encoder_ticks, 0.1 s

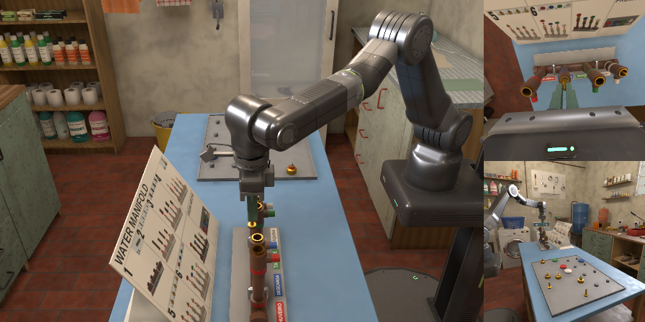R joints -40 51 46 0 83 40, 603 373 229, 0 0 -100, 0 -100 0, 6. Torso joints 496. Base. Camera 602 1077 791, 2 -85 -52, -100 -1 -3
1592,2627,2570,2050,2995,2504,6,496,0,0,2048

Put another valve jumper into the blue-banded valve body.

1590,2625,2580,2050,2988,2506,0,496,0,0,2048
